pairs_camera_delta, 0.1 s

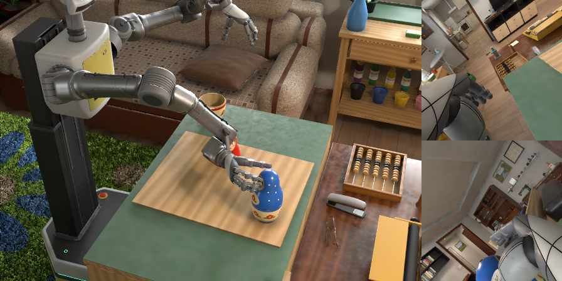R 165 102 1675, 93 16 -32, -36 45 -82, 101, tips 9 -8 134, 25 109 136, 7 110 136, -11 111 132. L 111 -408 2141, 0 79 61, -96 -17 23, 104, tips 9 10 133, 25 -112 135, 6 -113 135, -11 -113 131. Base. Camera 1297, -1 -79 -61

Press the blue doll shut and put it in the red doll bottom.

R: position x=-1 y=-7 z=-5 rotation rx=-1.2 ry=-7.8 rz=+4.4 grip=+1 thumb thumb_x=+0 thumb_y=+0 thumb_z=+1 index index_x=+0 index_y=+0 index_z=+0 middle middle_x=+0 middle_y=+0 middle_z=+0 ring ring_x=+0 ring_y=+0 ring_z=+0 | L: position x=+0 y=+0 z=+0 | base forward=+0 left=+0 turn_left=+0.0
